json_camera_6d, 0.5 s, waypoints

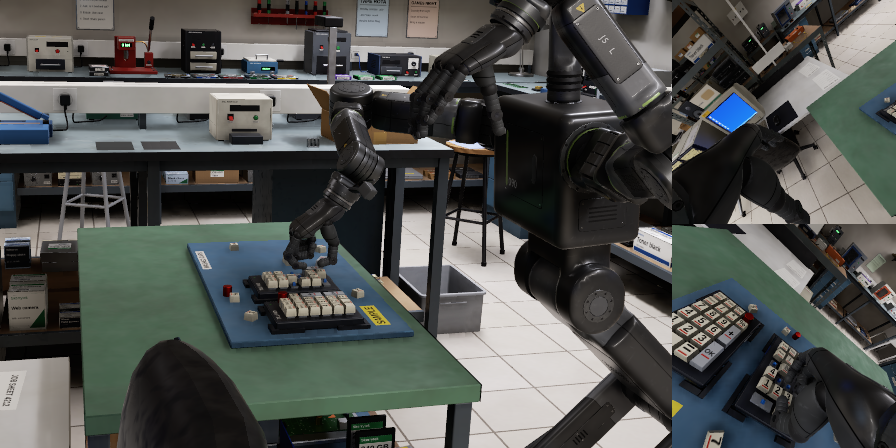R -45 89 1791, 2 96 27, -96 10 -26, 9, tips 18 30 105, 18 65 107, 7 44 72, -10 40 64, -21 39 58. L 160 -127 1229, -4 97 25, 96 -3 27, 96, tips 15 12 123, 21 -106 124, 4 -106 125, -13 -107 122, -28 -104 102. Base. Camera 589, 4 -97 -25
{"right": {"position": [-0.045, 0.089, 1.791], "rotation": [0.277, 0.252, -0.927, -0.961, 0.097, -0.260], "gripper": 0.009, "thumb": [0.018, 0.030, 0.105], "index": [0.018, 0.065, 0.107], "middle": [0.007, 0.044, 0.072], "ring": [-0.010, 0.040, 0.064], "little": [-0.021, 0.039, 0.058]}, "left": {"position": [0.160, -0.127, 1.229], "rotation": [-0.270, -0.254, 0.929, 0.962, -0.033, 0.271], "gripper": 0.096, "thumb": [0.015, 0.012, 0.123], "index": [0.021, -0.106, 0.124], "middle": [0.004, -0.106, 0.125], "ring": [-0.013, -0.107, 0.122], "little": [-0.028, -0.104, 0.102]}, "base": [0.000, 0.000, 0.000]}

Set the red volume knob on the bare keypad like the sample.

{"right": {"position": [-0.186, 0.103, 1.754], "rotation": [0.267, 0.258, -0.929, -0.963, 0.038, -0.266], "gripper": 0.011, "thumb": [0.018, 0.029, 0.107], "index": [0.018, 0.065, 0.108], "middle": [0.006, 0.044, 0.074], "ring": [-0.010, 0.040, 0.065], "little": [-0.021, 0.039, 0.059]}, "left": {"position": [0.160, -0.127, 1.229], "rotation": [-0.270, -0.253, 0.929, 0.962, -0.033, 0.270], "gripper": 0.096, "thumb": [0.015, 0.012, 0.123], "index": [0.021, -0.106, 0.124], "middle": [0.004, -0.106, 0.125], "ring": [-0.013, -0.107, 0.122], "little": [-0.028, -0.104, 0.102]}, "base": [0.000, 0.000, 0.000]}
